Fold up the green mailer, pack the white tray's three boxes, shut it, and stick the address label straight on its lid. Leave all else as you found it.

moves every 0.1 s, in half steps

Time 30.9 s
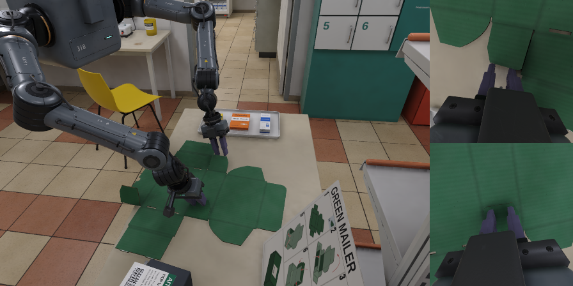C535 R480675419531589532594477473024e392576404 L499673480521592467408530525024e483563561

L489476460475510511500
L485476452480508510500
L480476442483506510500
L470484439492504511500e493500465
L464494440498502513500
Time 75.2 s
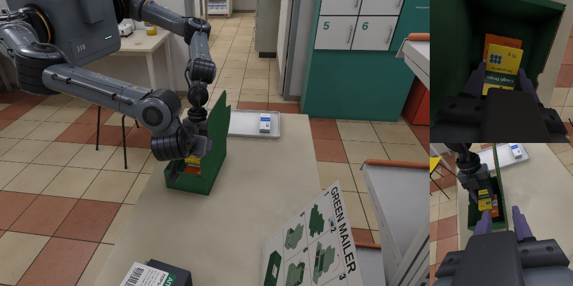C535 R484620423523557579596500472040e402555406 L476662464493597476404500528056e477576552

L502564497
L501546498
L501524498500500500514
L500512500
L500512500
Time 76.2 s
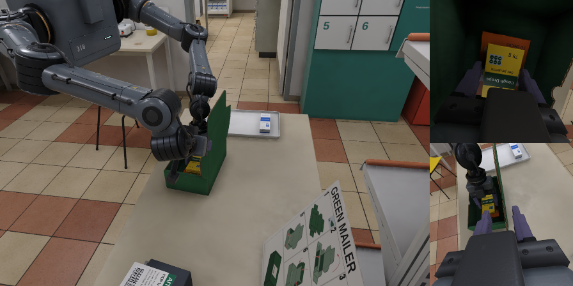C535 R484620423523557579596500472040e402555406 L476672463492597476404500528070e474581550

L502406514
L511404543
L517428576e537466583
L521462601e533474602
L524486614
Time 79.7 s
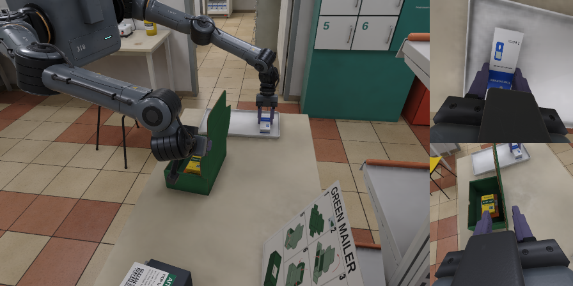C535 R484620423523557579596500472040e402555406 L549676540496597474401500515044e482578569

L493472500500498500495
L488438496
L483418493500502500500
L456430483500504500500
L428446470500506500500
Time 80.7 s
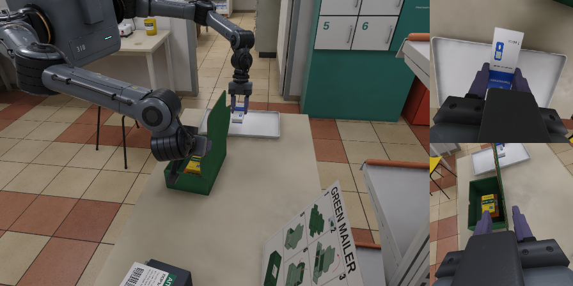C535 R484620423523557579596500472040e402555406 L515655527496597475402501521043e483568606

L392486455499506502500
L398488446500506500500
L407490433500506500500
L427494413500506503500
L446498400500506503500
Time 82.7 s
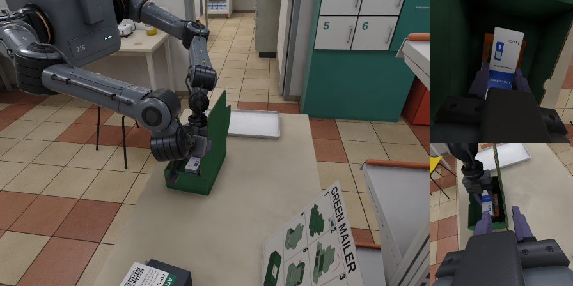C535 R484620423523557579596500472040e402555406 L476666463493597475404500528043e475579551

R502504501 L502496501
R507526525 L499458504e513472512
R515550555 L498412506500500497500
R520560568 L502390504500500493500
R519556563498500499460 L503390500500500490460
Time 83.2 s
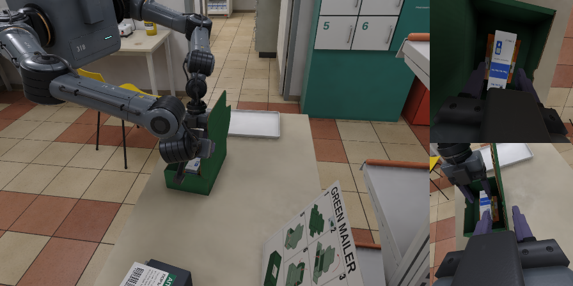C535 R487629433523557579596501472040e403562407 L476650464496597475404503528056e479571553

R510534534 L501390491501500488460e513416489
R503510510 L505392486503500485460e506390482
L507390483502500484500e498376482
L505392486502500484500e488374482
L506392492502498484460e477376484
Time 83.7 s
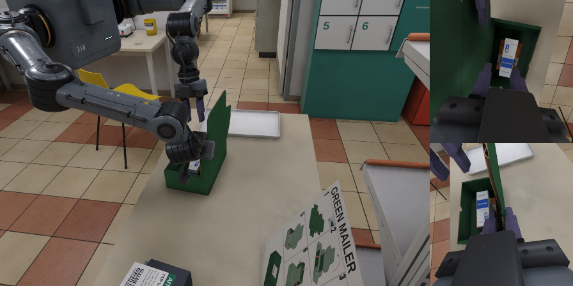C535 R488633437523558578596500472010e403566408 L478620461509597476405516528029e480542550

L508392486501500486471e467380484
L526406477501500488500e464408482
L547422469500500490500e463432473
L572456461500500493500e468468465
L586492459e475504455
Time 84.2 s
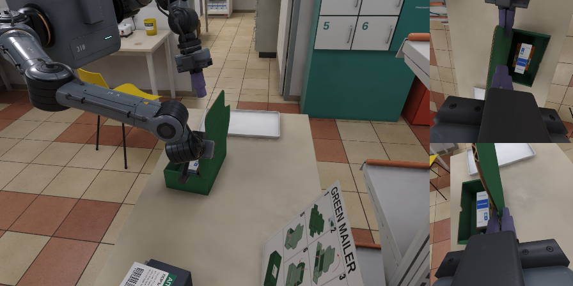C535 R488633437523558578596500472007e403566408 L488598454520595476407526527000e470520543

L571538467e490536459
L544568477e502554470
L520552490
L506520499
hold
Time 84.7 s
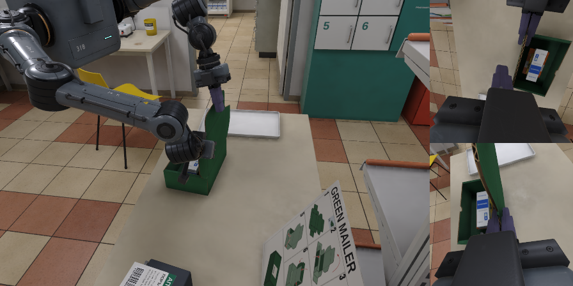C535 R488633437523558578596500472007e403566408 L499607449520595476408526527000e469528536

hold
R500502500 L476498502
R500506500 L454498509499500502500
L445504515
L441516517
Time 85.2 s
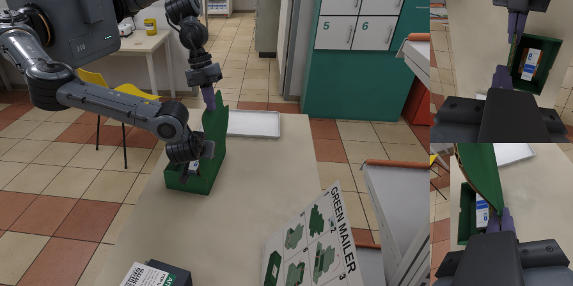C535 R489633437523558578596499472007e403566408 L491607450520595475407526527000e471527540

L442530515
L448544514
L462556515
L475560511
L490556507
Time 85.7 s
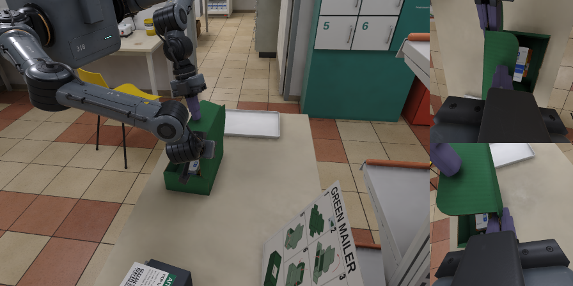C535 R489633437523558578596499473007e403566408 L480618453520595475407527527000e474532541

L498544506e499516492
L502504504
L503466510500500503530
L520450541488494506500
L538454577475490511500
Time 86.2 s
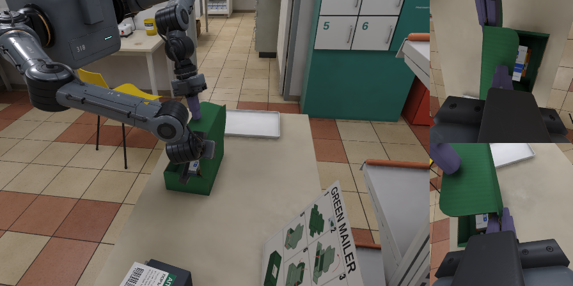C535 R489633437523558578596499472007e403566408 L481616457518594472406525524000e477531547

L548464598468488514500
L548472598466486513500e539520676
L549488597466486513500e518530673
L552502599467488515500e501546670
L554510600467488515500e483554665
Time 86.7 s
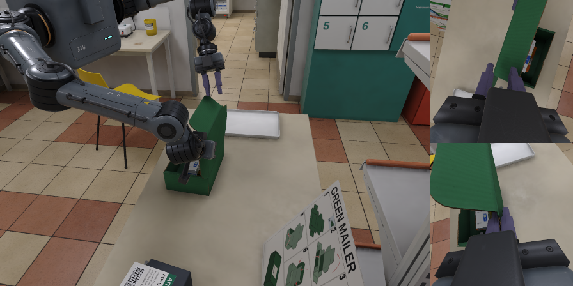C535 R489633437523558578596499472007e403566408 L495610484512583446402518505030e486538595

L556514594466486513500
L562532574466486513500
L570552553466486513500
L567576523466488513500
L554594500469488512500
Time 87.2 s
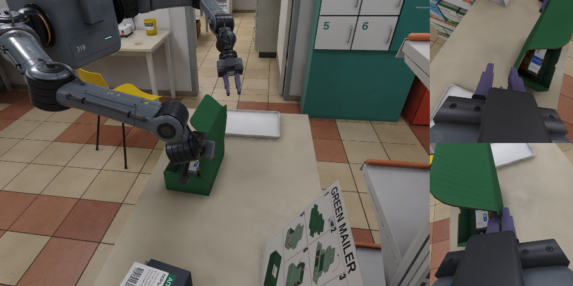C535 R489633437523558578596499472007e403566408 L513621501511563423401504489030e478555621

L529604484483492507500e506558475
L506602477e511548461
L497562483498500499500e507530473
L496522495
hold
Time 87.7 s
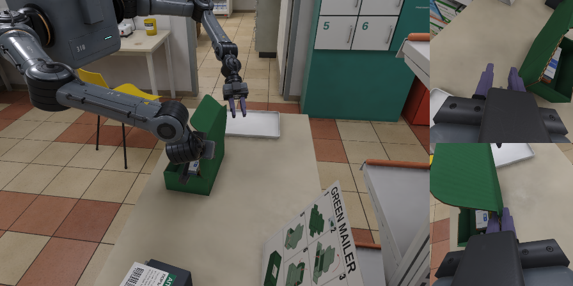C535 R489633437523558578596499472007e403566408 L517640497512557419401500486030e480566616

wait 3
L498500499
hold
L498500499
hold
hold
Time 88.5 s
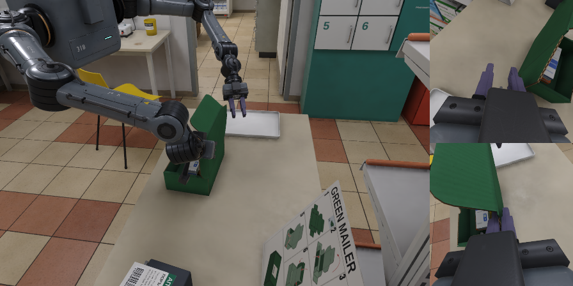C535 R489633437523558578596499472007e403566408 L516640497512557419401500486030e480566615

hold
L475500514500500500528
L453500525
L451502517500508500500
L458500497500520500500
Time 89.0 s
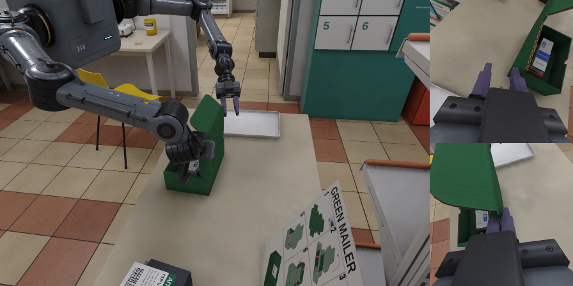C535 R489633437523558578596499472007e403566408 L508640500508557419400500490044e478566620

L458500482500526500500
L458500472499526502500
L461502465499528502500
L466500458500528500500e520494455
L475500455500526500500e521492446
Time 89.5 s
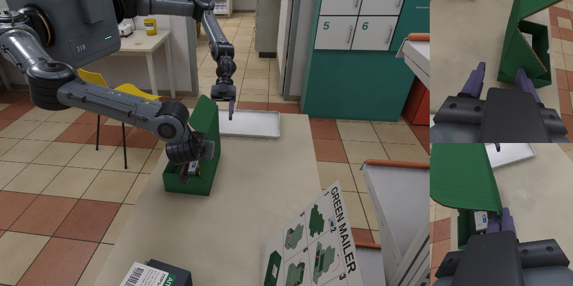C535 R488633437522558579596500473007e403565409 L498640492487557419401500516058e481565613

R500506503 L483500456500522500500
L484500454500512500500
L487500453500504500460
L491500454500500500460
L498500459500498500460
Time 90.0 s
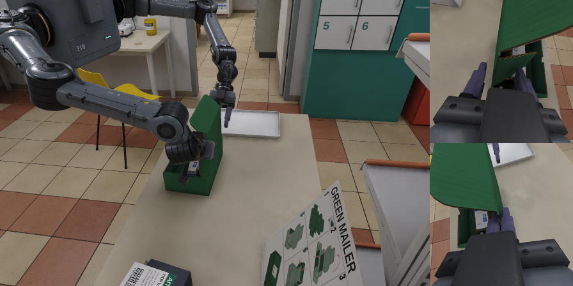C535 R489633437523558578596500472007e403565408 L495640480480557421403500524047e484566601

L503500472500498500460
L506500485500498500460
L507500493
L511500495
L512500497
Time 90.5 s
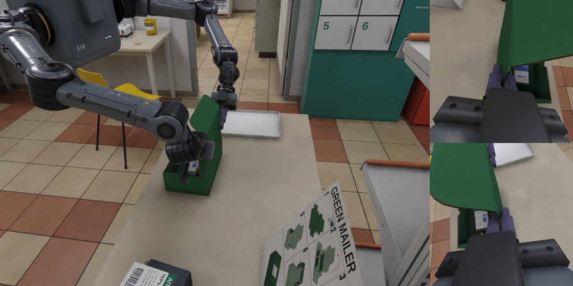C535 R489633437523558578596500472007e403565409 L496640477479557421403499525008e485567597

R499506504502500501523 L512500497
R498502503 L510500497
R496500505
hold
R499494494500502500500
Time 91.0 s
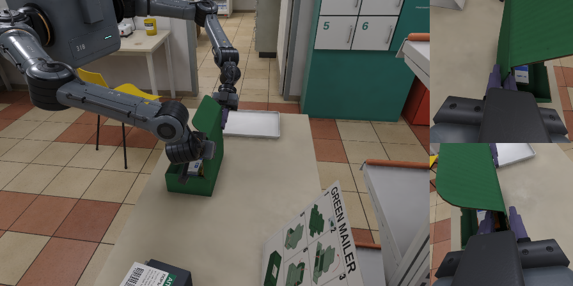C535 R488633437523557579596500472030e403565409 L497640477480557421403500524008e485567596

R492472457500512500500
R485448415500524500500
R493438394500530500500
R511450399500530500500
R537496431500530500500
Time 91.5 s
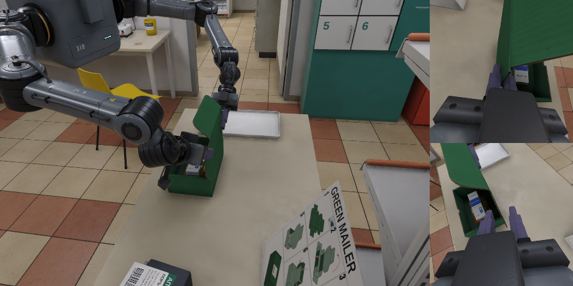C535 R488621414541558571587500450030e393561400 L498640477481557420403500523008e485567597

R551548463500528500500
R536592491500522500500
R514604505500516497500
R501572506
R500526503500504500500
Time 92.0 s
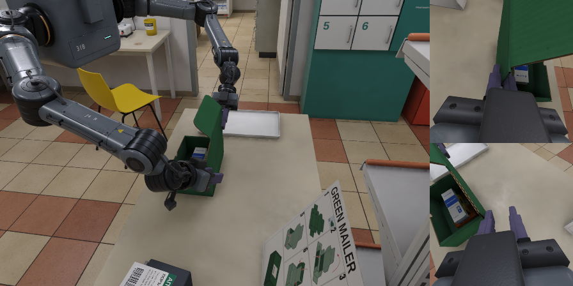C535 R494640413551557564578500438030e395573405 L498640477481557420403500523008e485567597

hold
hold
hold
hold
R499500502
hold
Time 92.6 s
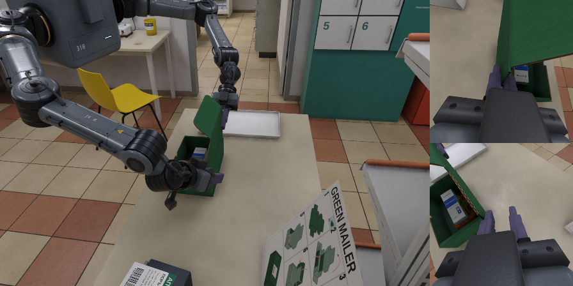C535 R495640413551557564578500437030e395573404 L498640477481557420403500523008e485567597

hold
hold
R496504502500484500528e538484522
R492504501500472500500
R487494508498472499500
R476496517500474500500
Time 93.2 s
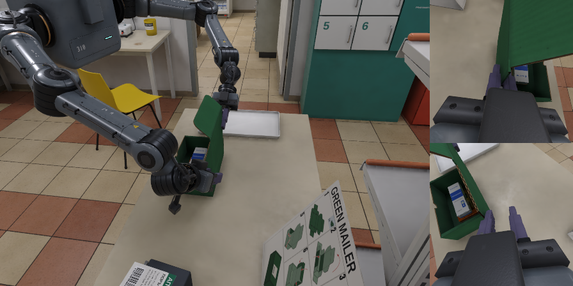C535 R493640414541557571587499450030e404570410 L498640477480557420403500524008e485567597

R467500528500474500500
R472500542500474500500
R479500549500472500500
R487500552502472501500
R495500551500474500500
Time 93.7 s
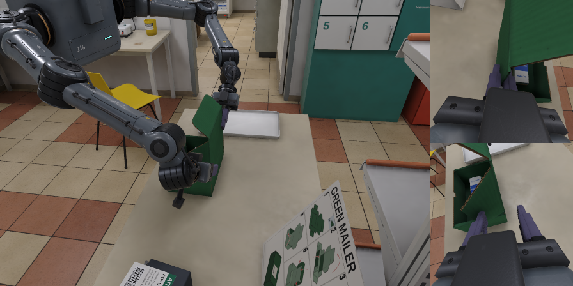C535 R486640424522557579596500474058e408566413 L498640477480557421403500524008e485567597

R501500547500478500500
R505500548
R507500549502496501460
R507502545500500500460
R512500538500500500460
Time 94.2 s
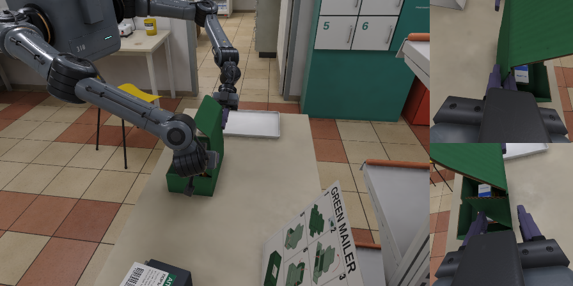C535 R487641436513557581599500484058e411566416 L498640477481557420403500524008e485567597

R512500524
R513500512500500500460
R512500504500502500490
R512500501500500500479
R512500501
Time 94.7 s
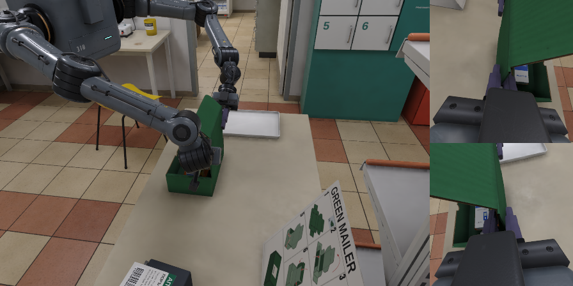C535 R490640439513557581599500484015e414566419 L498640477480557421403500524008e485567597

R510500500
hold
hold
hold
hold
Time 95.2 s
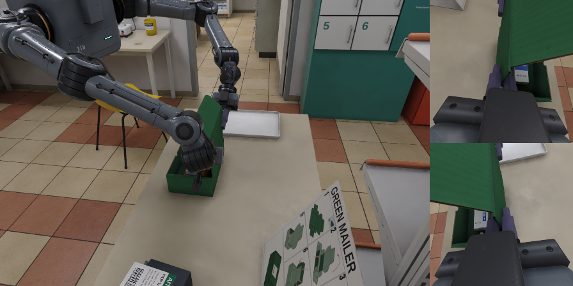C535 R491640439512557581599500485009e415566421 L498640477480557421403500524008e485567597

hold
hold
hold
R504500498500504500540 L500500500500500500540
R504500498500504500540 L500500500500500500540
R504500498500504500540 L500500500500498500540
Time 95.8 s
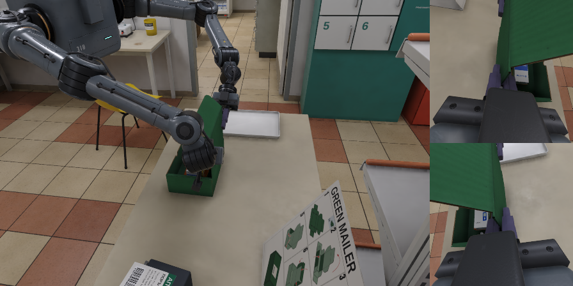C535 R491640439512557581599500486011e415566421 L498640477480557421403500524008e485567596

R504500498500504500540 L500500500500498500540
R503502500500504500540 L500500500500500500540
R502502501 L500500500500500500540
hold
hold
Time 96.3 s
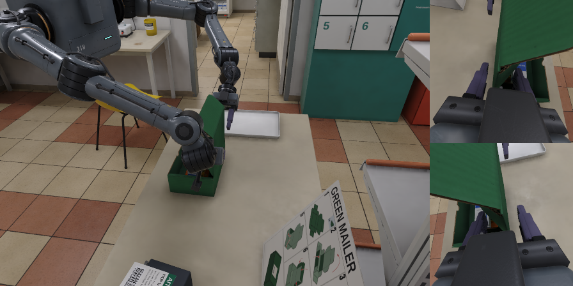C535 R492640439513557581599500484058e415567421 L498640477481557420403500524048e485567597

hold
hold
hold
hold
R497500500 L497500500500496500500
R490500500500502500500 L494500501500490500500
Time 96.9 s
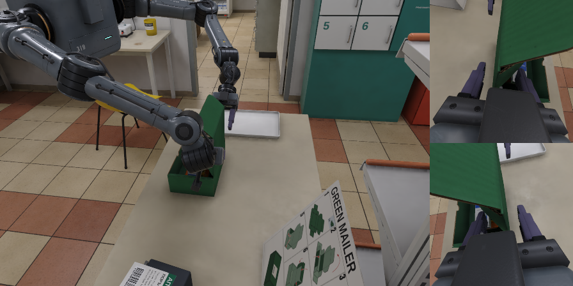C535 R492641439513557581599500484058e415567421 L498640477482558420403500522058e485567597

R487500498 L491500506500490500500e498500513
R484500491 L489500512e497494518
R485500477 L495500528e495494528
R484500457 L499500549e490492545
R485478442496500499496 L508514565500500500460e488496548
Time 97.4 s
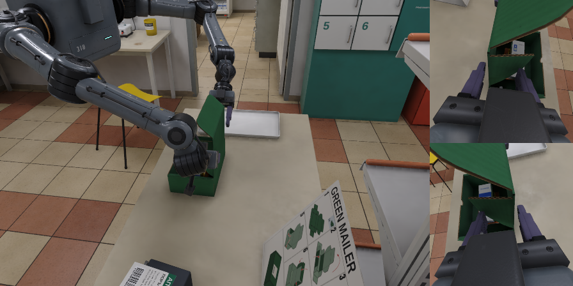C535 R487641434514557581599500483058e411566416 L496640484486558420402500518058e483566605

R484442440491502499500 L517538572499500502460e485504546
R487412449480504498500 L535558554499500502460e490520517
R491398474464504499500 L554570521
R496390499455504497500 L554574487
R500388517451504497500 L534572456501500498460
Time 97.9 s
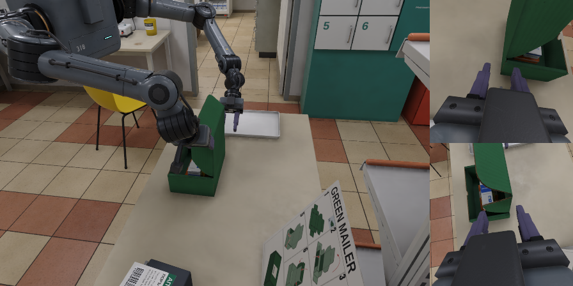C535 R484617424518575563598493480054e399546404 L507656493485557419402499518033e482573604

R505406541451506497500 L509570433501500498467
R516436570451506497500 L491564420
R522470592451506497500 L487546436500498500500
R529496604451506497500 L492520470
R532510609454506496500e574464578
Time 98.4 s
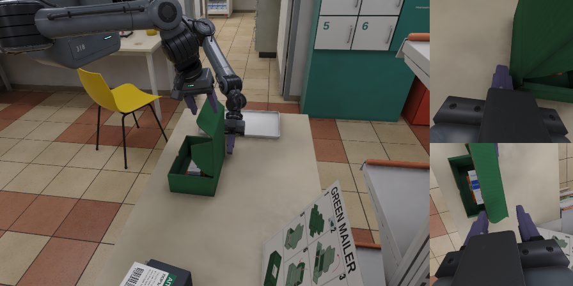C535 R489603444523595520596481480054e402532409 L506670477485557419402499518000e481584586

R532514609454506496500e582452606
R530516605465504497500e576460614
R529516607484502498500e562486599
R522512582
R509504539
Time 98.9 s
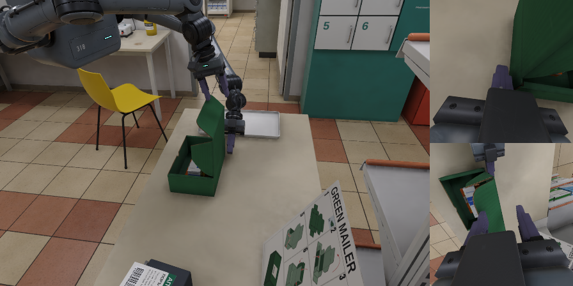C535 R497607472525597495595474483054e421525435 L506670478485557419402500518000e481584586

R501500506
hold
hold
hold
hold
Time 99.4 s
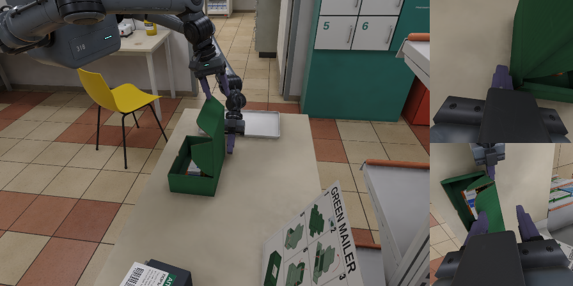C535 R498607473525597495595474483054e421525435 L506670477485557419402500518000e481584586

L502500501
hold
hold
hold
R482516504 L490500500
R464534509 L482500502
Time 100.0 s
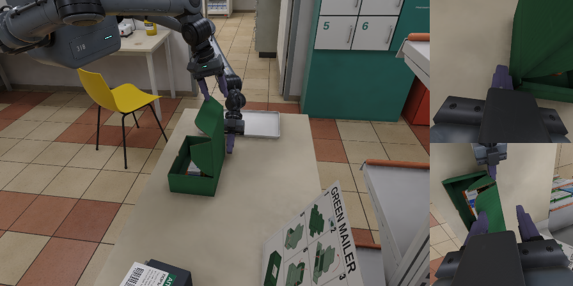C535 R495609473525597495595474483054e421526434 L505670478485557419402500518000e481584586

R449554510 L483502503
R440570511
R444578509
R450580508e499534484
R457576508500500497500
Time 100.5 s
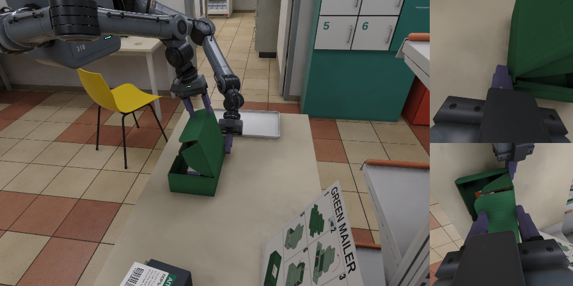C535 R481626476527596495595472483054e419534427 L504670478486557419402500517000e481584588

R460578508499500494500
R467590505499500492500
R475592504497500490500
R485582507497500488500
R491548506497500483500 L496498502501500498500
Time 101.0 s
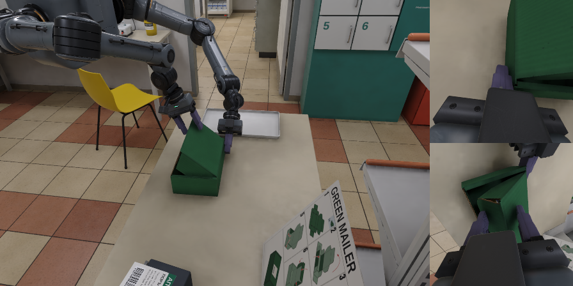C535 R473644478539592493590460485054e418544424 L504670478485557419402499518000e481584588

R492532501498502482500
R488530499496502485500 L498500499
R487528501497500490500
R489524502499500494497
R489524502500500497508e503512502
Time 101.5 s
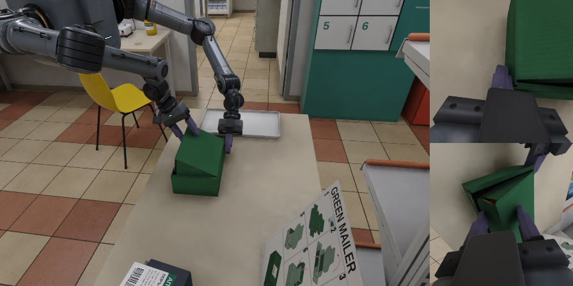C535 R470651478549587491586450485055e418550423 L504670478485557419402500518000e481584587

R486522502502500501500e502506501
R480516503503500512500
R475510504506500526500
R478510504507500532500
R483516503504500532500
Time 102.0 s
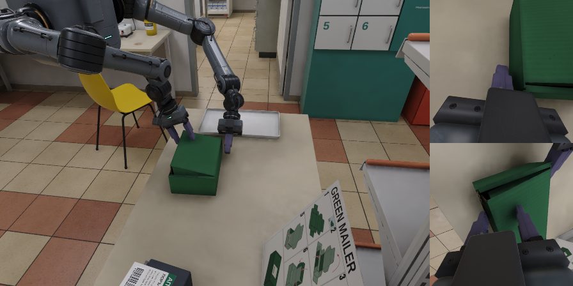C535 R465655479532595494593467484053e419551424 L504670478485557419402500518000e481584587

R490518503505500531500
R493516503506500526500
R497516500503500520500
R499518502501500513500
R500516500
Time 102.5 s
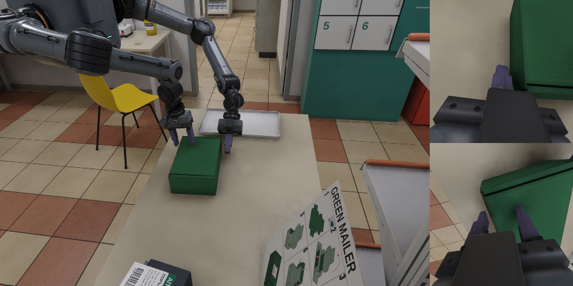C535 R464660479514599497598486483053e421554427 L504670478485557419402500518000e481584587

R500514500502500501500
R500510500
hold
hold
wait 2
R489484495 L495494511
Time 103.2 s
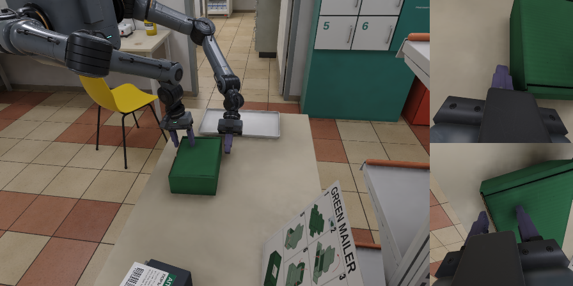C535 R464660479514599498597486483053e421555427 L504670478485557419402500518000e481584587

R476460482499500502477 L493484520
R468446455e466454451 L502460518e511466530
R466444424500500500500e446452431 L509434511503500500500
R467450405500502490500e425458419 L506422505517496493500
R469460399496502478500 L495424504534492487500
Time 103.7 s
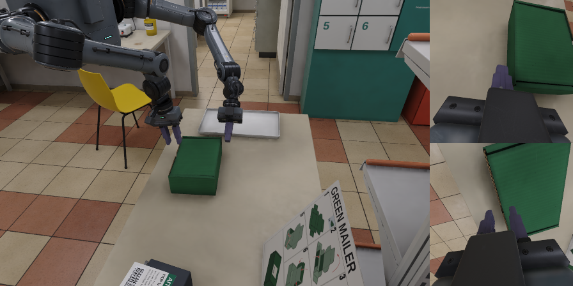C535 R456647464517598497597483482030e409544412 L504657482488562423401501516000e484573595

R470478395494500471500 L474432506545492485500
R475490391495500467500 L457440508552490483500
R476496389494502464500e360514424 L444450509554490480500e509414435
R476498389492504463500 L441460510550490482500e506424416
R478500390492502463500 L464478506531494488500e502456440
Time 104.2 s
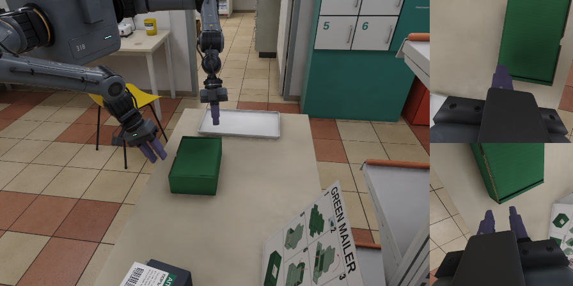C535 R448644434547588491586452483030e372546391 L493641484507590457401512510000e487550584

R478502393494502464500e314558475 Le497484473
R478500393495502462500e319562498
R478500386492502463500
R480496384491502461500 L498500499
R481496386492502460500
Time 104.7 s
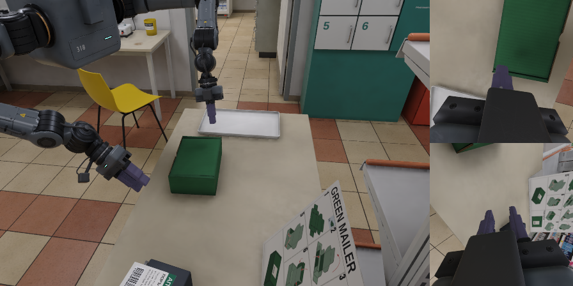C535 R442644404573566484565425486030e330557390 L491640485509592461401514510000e487548581

R478498386492500460500
R478498386492500460500
R482502388494502461500
R482508391492502463500
R485522393494502464500e555548492
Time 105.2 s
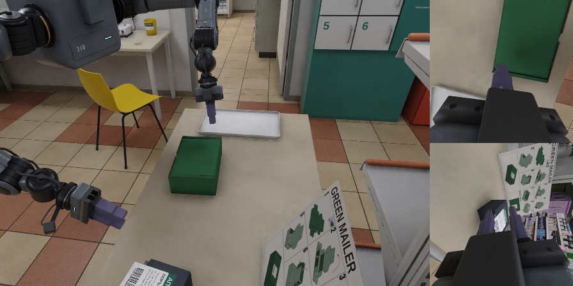C535 R435644372591535478534406491030e326561391 L491640485509592461401514510000e487548581

R489540399495502467500e574572496
R494556409495500479500e567584506
R498560420
R499540450
hold
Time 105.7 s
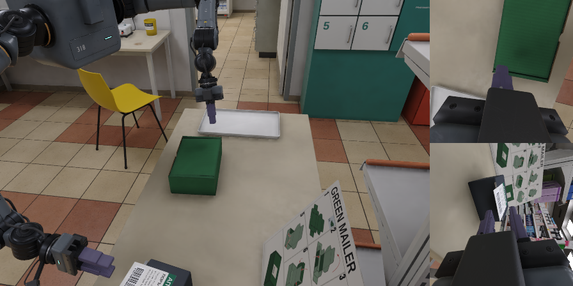C535 R433656350596519478518402495030e341579392 L491640485509592461401514510000e487548580

R503504500
hold
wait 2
R501500498
hold
R501500498
